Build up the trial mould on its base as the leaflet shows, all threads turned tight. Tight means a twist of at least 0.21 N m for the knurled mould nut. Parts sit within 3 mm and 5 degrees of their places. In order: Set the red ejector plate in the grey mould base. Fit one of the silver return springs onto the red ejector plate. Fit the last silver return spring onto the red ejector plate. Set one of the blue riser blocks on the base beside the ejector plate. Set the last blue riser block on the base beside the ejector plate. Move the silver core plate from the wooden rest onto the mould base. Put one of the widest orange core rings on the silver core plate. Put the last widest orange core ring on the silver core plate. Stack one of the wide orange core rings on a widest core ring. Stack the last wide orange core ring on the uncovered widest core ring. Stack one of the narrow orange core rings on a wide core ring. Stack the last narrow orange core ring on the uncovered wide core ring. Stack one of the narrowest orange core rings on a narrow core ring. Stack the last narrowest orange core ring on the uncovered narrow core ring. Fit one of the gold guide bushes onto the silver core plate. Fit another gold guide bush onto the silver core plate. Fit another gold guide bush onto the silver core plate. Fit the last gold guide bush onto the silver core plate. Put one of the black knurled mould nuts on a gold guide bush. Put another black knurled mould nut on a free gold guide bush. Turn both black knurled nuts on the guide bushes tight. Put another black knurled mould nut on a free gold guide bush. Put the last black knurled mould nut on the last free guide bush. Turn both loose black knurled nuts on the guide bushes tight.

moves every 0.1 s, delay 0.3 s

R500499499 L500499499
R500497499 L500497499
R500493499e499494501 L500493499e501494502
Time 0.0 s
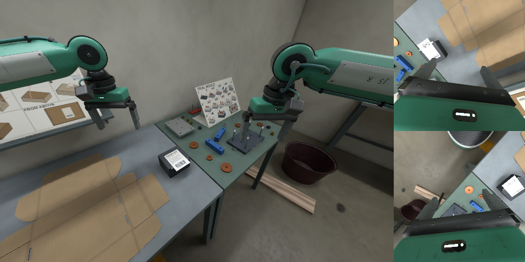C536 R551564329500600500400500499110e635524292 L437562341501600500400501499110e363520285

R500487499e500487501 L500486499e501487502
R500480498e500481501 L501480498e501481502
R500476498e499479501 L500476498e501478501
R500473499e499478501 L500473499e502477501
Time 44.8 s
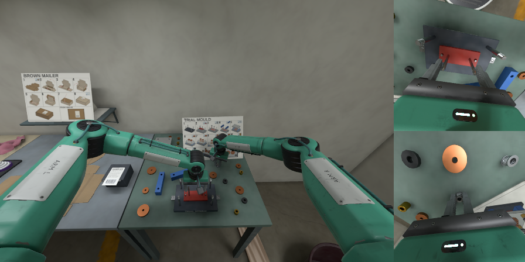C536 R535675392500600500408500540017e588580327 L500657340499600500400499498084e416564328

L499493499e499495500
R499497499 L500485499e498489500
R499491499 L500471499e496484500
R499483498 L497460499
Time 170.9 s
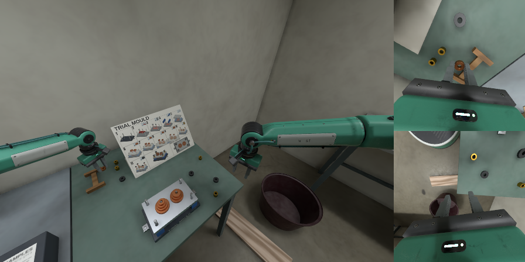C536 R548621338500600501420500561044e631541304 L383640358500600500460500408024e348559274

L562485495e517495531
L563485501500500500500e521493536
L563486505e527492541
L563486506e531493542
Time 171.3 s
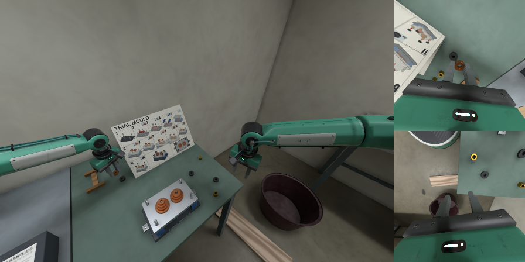C536 R548621339500600501420500561044e631541304 L408633350500600500460500408024e352556281

L562486506e534495541
L557487506e533494536
L551488505e533494532
L537490503e526495523
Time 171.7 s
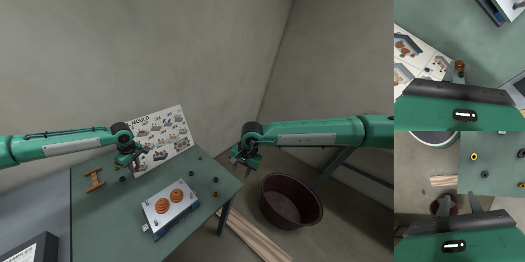C536 R548621338500600501420500561044e631541304 L435628351499600500460499408024e364553298

L523494501
L510497500
hold
hold
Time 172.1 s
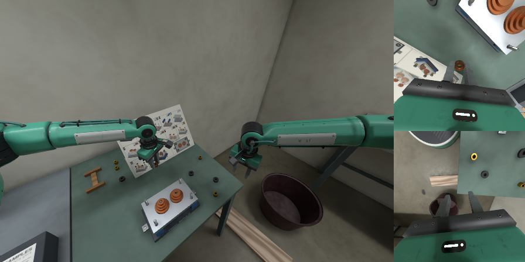C536 R548621338500600501420500561044e630541304 L454624353499600500460499408024e375550308

hold
hold
hold
L499500499
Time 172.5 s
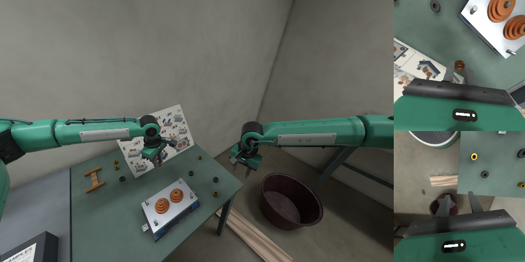C536 R548621338500600501420500561044e630541304 L456623354500600500460500408024e376550309

L498500499
hold
hold
hold
B496503504
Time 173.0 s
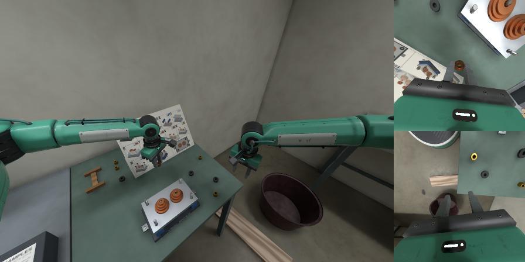C536 R548621338500600501420500561044e631541304 L455624354500600500460500408024e375551309

B486510514
R498498497500500500500 B473518526
B465524535
B463525537
B469521531
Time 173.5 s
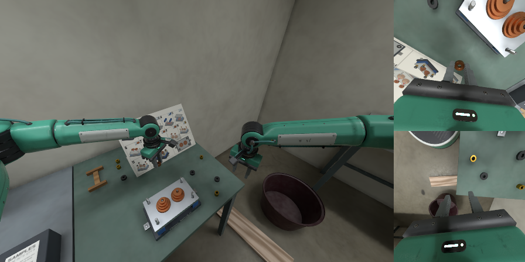C536 R547622337499600500420500561044e626540301 L455624353499600499460499409024e371550303

L503501502500500500500 B482512518
R506503504
hold
hold
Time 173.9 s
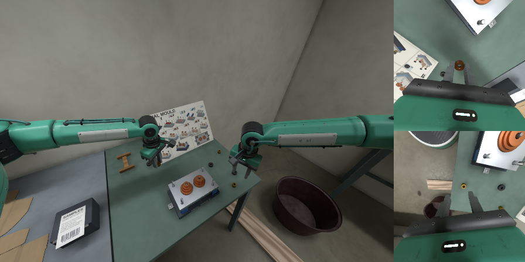C535 R549620339501600501420500561044e632541306 L456623354501600500460501408024e377551310

hold
hold
hold
hold
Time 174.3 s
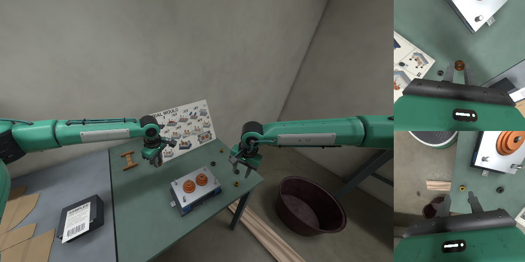C536 R548622338500600500421500561044e630541303 L455624353500600500460499408024e374551307

hold
hold
hold
R501504500 L506498497500503500500
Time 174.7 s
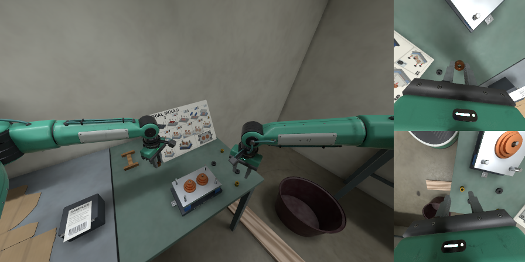C536 R548621338500600500420500561044e631541304 L455624354500600500460500408024e375551309

R503513503 L515499496500506500500
R506526508500501500500 L530499493500511500500
R509535511500501500493 L543499491500516500500
R510540512500501500500 L554498489500520500500e539499525
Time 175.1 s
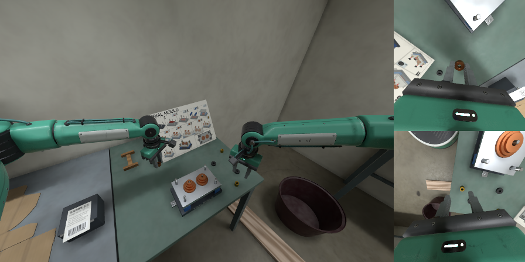C536 R548623339500600500420500561044e631542304 L457624353500600500457500410024e377551310

R510539512e495518507 L560498487500522500500e548498527
R507529508501501500500 L562498486500523500500e550500525
R504517504 L561498487500523499500e551502522
R501507501 L555498488500521499500
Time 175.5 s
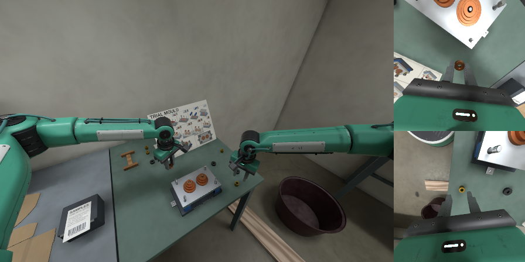C536 R552638344500600500421500562037e630550306 L477623349500600500436500423024e393550320

R500501500 L546500489500518499500
L530505492500512499500
L514509496501506500500
L503507498
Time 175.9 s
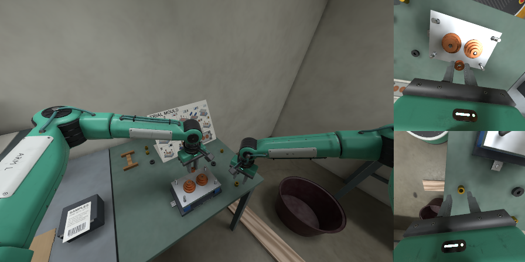C536 R553646346500600500422500562037e629553307 L502623344500600499414499448024e413551328

L499502499
hold
hold
hold
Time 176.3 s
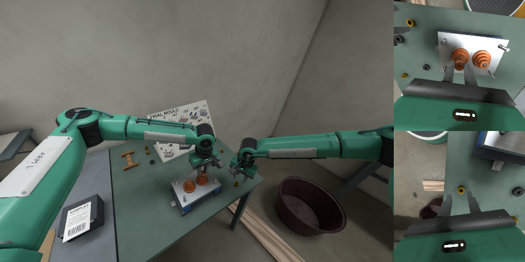C536 R553645346500600500422500562037e629552307 L508626342500600500410500456024e417553329

hold
R498499499
R497499498 L498499499
hold
hold
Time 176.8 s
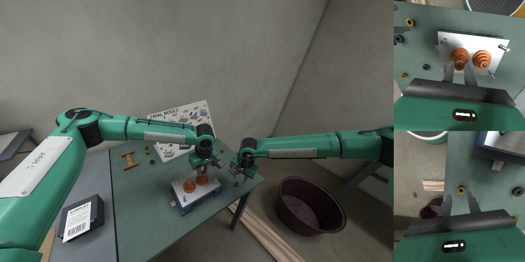C536 R553645346500600501422500563037e629552307 L508626343500600500410500456024e417553329

hold
R498505501 L499501498
R497512502 L499503498
R498517501 L499504499
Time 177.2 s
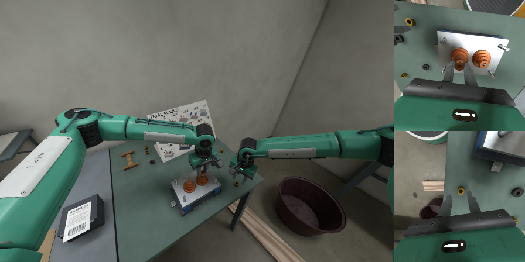C536 R553645346500600501422500563037e629553307 L508626343500600500410500456024e417553329

R498518500 L499504499
R499516499 L499505499
R499512500 L499506499
R499506499 L499506499
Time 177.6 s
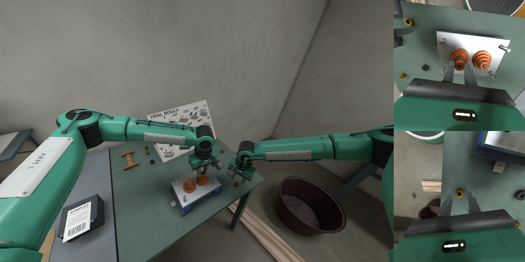C536 R552652347500600500422500563037e627556309 L507628342500600500410500456024e417554329

R499501499 L499505499
L499503499
hold
hold
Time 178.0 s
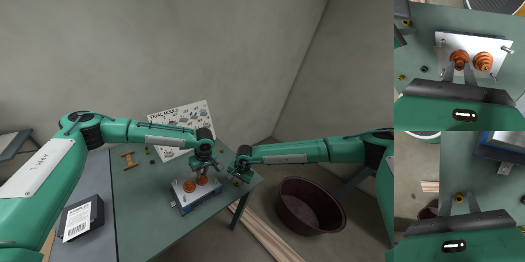C536 R552656347500600500422500563037e626558310 L507631342500600500410500456024e417556329

R499499499500500499463
hold
R499499499500500500500
hold
hold
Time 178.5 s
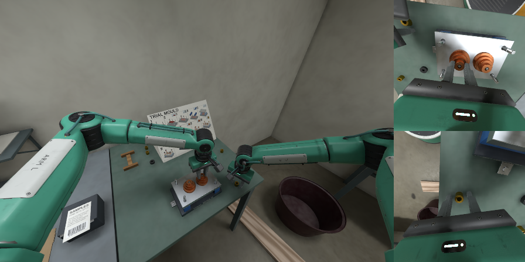C536 R552656347501600500422500563021e626558310 L507631342500600500410500456024e417556329

hold
L499499499500500500510
hold
hold
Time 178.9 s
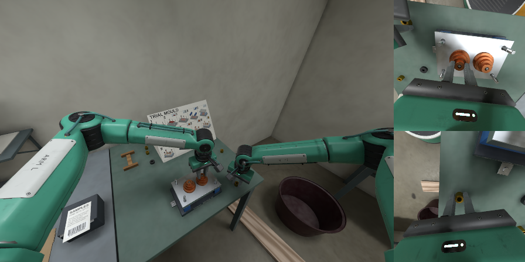C536 R552656347500600500422500563020e626558310 L507631342500600500410500456024e417556329

hold
L499495499
L499488499e498491499
R500495499e500497500 L493478500500502500500
R500487499e500492500 L482467502501504500500e495490497
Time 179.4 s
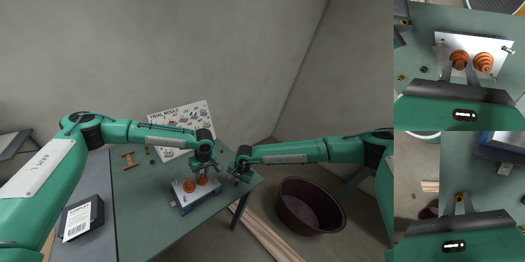C536 R552656347500600500422500563020e626558310 L507631342500600500410500456034e417556329

R498474499500501500500e502486498 L467471505503507501500e470486491
R497459499500502500500 L449491508504510501500e458491486
R492449498500510500500 L440505511504513501500e449497481
R485448494500522499500 L438513511505514501500e449505478
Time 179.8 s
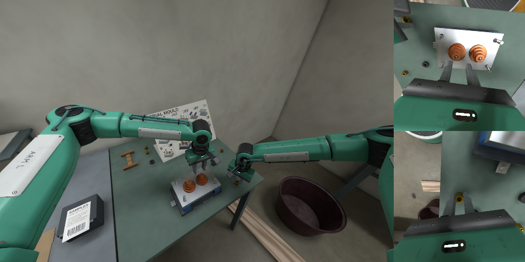C536 R552650347500600500422500563020e626555309 L500620344499600502408500461034e409549326

R479457492500532499500 L439514512505513502500e451508476
R476473490500539500500 L440515512505513502500e455507474
R475486490500542500500 L442515516505514501500e457508472
R474491490501543500500 L444515522506514501500e463510473
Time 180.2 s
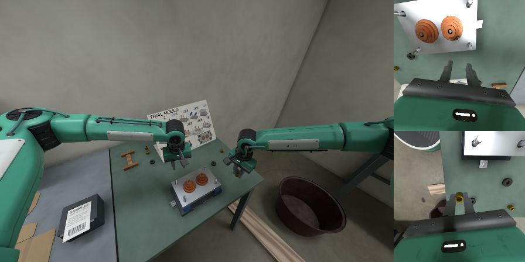C536 R547630345501600500444500583020e626545308 L474624350498600510402500480034e388550317

R473491490501544500500 L449515530506514501500e471509477
R474492490501544501500 L455515538506514500500e482509484
R476493490501542501500 L460515545505514500500
R478494490500539501500e481494510 L465514549505514500500
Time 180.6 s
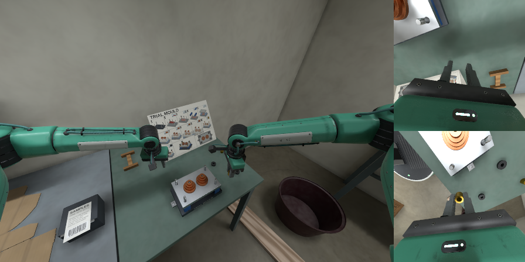C536 R536626341501600500505500600020e619542313 L450632360500598518400500501034e371554305

R482499493500531500500 L468513551506513499500
R490507496500518500500 L469514551506513499500
R497510497500507500500 L470513549506513499500
L474511545505512499500
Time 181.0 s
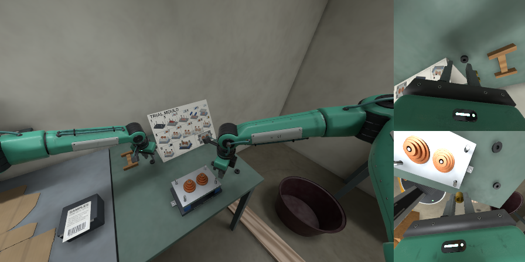C536 R526623337501600500557500582020e612539317 L434638381506597525402501521034e368558303

L479508535504509499500e511512510
R501499499 L487505523503506499500e509507507
L494501512
L499500504501501500500
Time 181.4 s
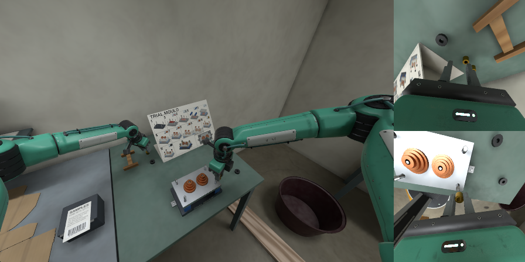C536 R525626337501600500562500578020e611540318 L422643400512595530407500538034e371564305

hold
hold
hold
hold
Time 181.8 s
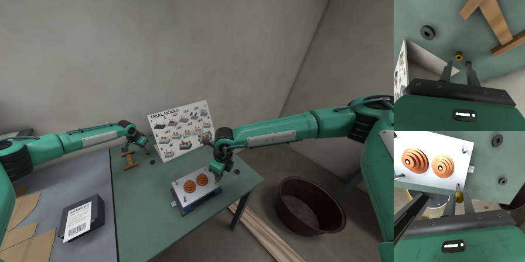C536 R525626337501600500562500578020e611540318 L420645403514594531409500540034e372565306

hold
R502499499 L503498499
hold
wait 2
R499500499 L501505499
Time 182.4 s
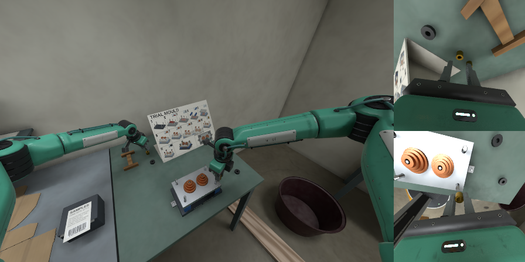C536 R525626337501600500562500578020e611540318 L421645403514594531409500540034e372565306

R497502500 L501512500
R496502501 L502517501
R496502501 L501518501
R496502501 L500516499
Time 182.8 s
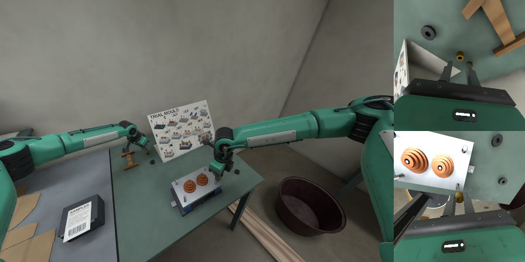C536 R525627337501600500562500578020e610541319 L421648404514594531409500540034e373567307

R496502501499500501500 L500512499
R498502500 L501506499
R500503499500500500500
R501505499
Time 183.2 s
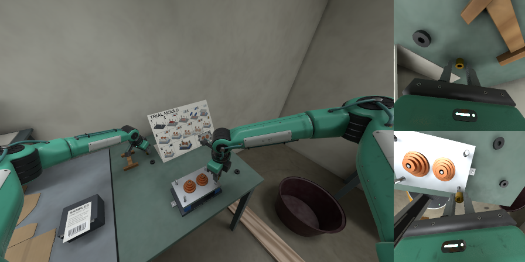C536 R523628338500600499562501578020e608541320 L421655404514594531409500540034e375571307

R501507499
R501508499
R501507499
R501506499
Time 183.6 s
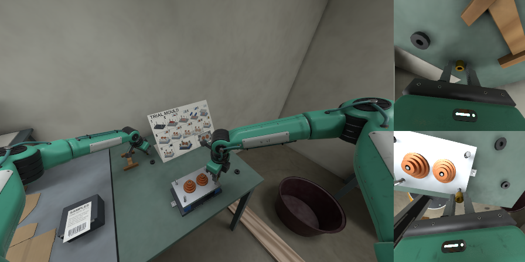C536 R523630338500600499562501578020e608543320 L421655404514594531408500540034e375571308

R500505499
R500504499
R501504499
R501503499
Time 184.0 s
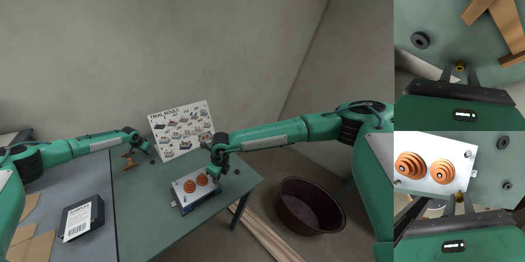C536 R523634338500600499562501578020e607545321 L421655404514594531408500540034e375571308

hold
hold
L500499499500500500467
hold
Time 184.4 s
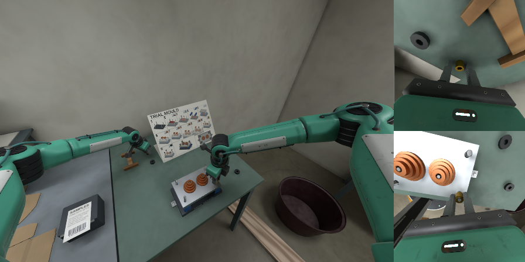C536 R523635338500600499562501578020e607546321 L421655404514594531408500540034e375571308

hold
hold
hold
hold
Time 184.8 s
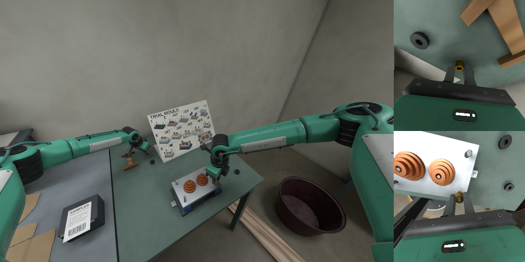C536 R523635338500600499562501578020e607546321 L421656404514594531408500540020e375571308

R500504499
R500508499
R501509499
R501506499500500500510
R501503499500500500509
hold
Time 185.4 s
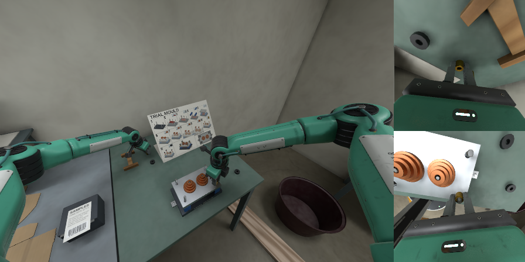C536 R523638338500600499562501578020e607547321 L421656404514594531408500540020e375571308

hold
R500498499 L501498499
R500492499 L502491498
R500484499 L504483496501499500500e499491501
R501469498 L511476486501497500500e494484497
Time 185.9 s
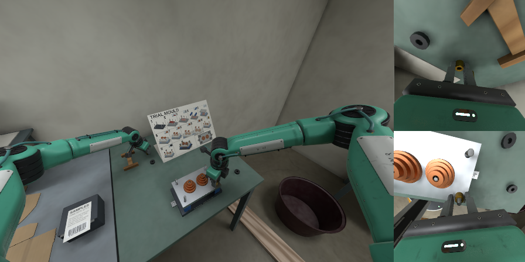C536 R523639338500600499562501578029e607548321 L421656404514594531408500540020e375571308

R502458501500500500508e505477493 L522472474500495500500
R505462515e504481494 L532473464500492500500
R510475531e503493497 L538477458500490500500
R514496544e501505501 L540482456499490500500
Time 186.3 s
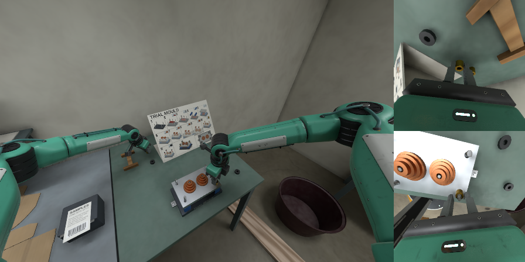C536 R523629338500600499562501578029e609541319 L424648400513594532407500537020e372564305

R516514551e497515505 L541482456499490500500
R517523553501500500500e492519508 L541481455500489500500
R517524553 L541481454500489499500
R516523553 L541480454500490499500
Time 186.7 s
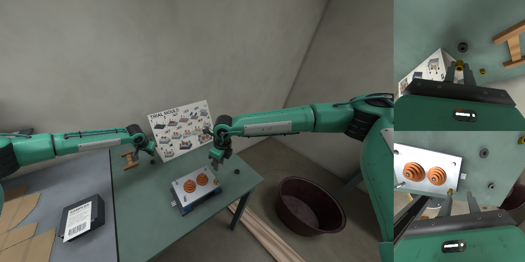C536 R527622353500600499562501578037e609541320 L440639383508594533403500524020e370558304

R516523553 L540481455499490500500
R516523553 L540481455499489500500e523492518
R516523553 L540482455500489500500e527490520
R515521549 L538483458500491500500e531492521
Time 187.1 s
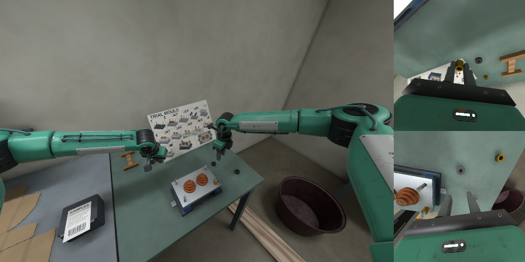C536 R534632377500600499562501578037e604550323 L457631363503594535400500508020e374555308

R513518542502500499500 L533486464499492500500e529495519
R509513530 L521497476499494500500e523501514
R505508518 L510507488e511506507
R501502509 L503507495
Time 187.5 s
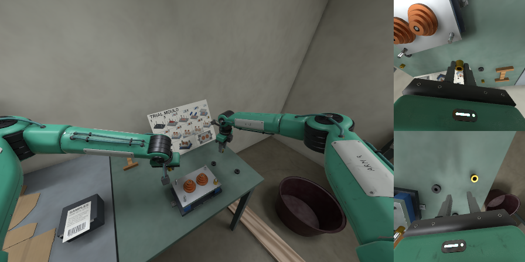C536 R540642399500600499563501578037e592560328 L474624344498594535400500493020e386551316

R500500502501500500500
hold
hold
L501499499
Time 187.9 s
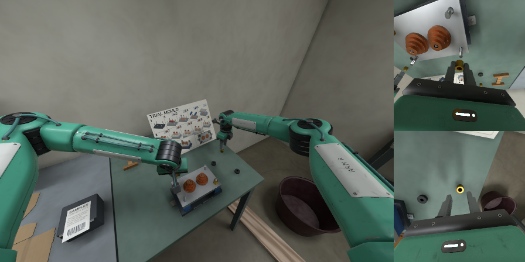C536 R542644406500600500562500578037e589562329 L478624340496594534401500489020e389551318

hold
R499500499
hold
hold
